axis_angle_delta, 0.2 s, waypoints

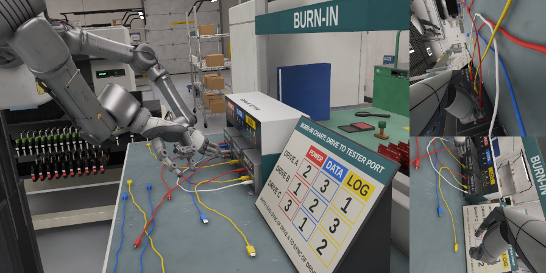R 511 -375 207, 35 -45 -82, 80 60 1, 15, tips 15 29 134, 17 72 136, 7 47 80, -11 43 71. L 699 143 45, 87 -9 -48, 8 100 -5, 3, tips 16 -34 135, 18 -57 136, 7 -49 67, -11 -47 60. Base. Camera 458 -1195 523, 12 95 -28, 99 -15 -7

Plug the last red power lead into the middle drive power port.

right position: 0.0 0.0 0.0; gripper: 1.4; thumb: 0.0 0.0 0.1; index: 0.0 0.0 0.0; middle: 0.0 0.0 0.0; ring: 0.0 0.0 0.0
left position: 0.0 0.0 0.0; gripper: 0.0; thumb: -0.3 -1.8 -0.5; index: 0.2 1.5 -0.6; middle: 0.0 0.0 0.0; ring: 0.0 0.0 0.0
base: 0.0 0.0 0.0
